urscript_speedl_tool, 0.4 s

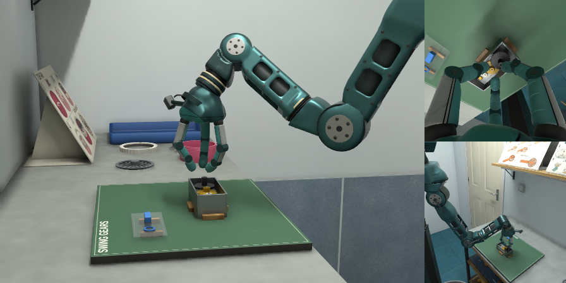R -21 267 1125, -3 100 1, 92 2 40, 25, tips 0 -21 152, 18 10 152, -17 10 152. Base. Camera 373, 0 19 98, 100 0 0

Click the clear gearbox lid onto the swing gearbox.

speedl(in_tool([-0.034, -0.052, -0.004, 0.14, 0.21, -0.66]), a=5)
rq_move(211)
set_thumb([0.000, 0.000, 0.000])
set_index([0.000, 0.000, 0.000])
set_middle([0.000, 0.000, 0.000])
set_base([0.000, 0.000, 0.000])
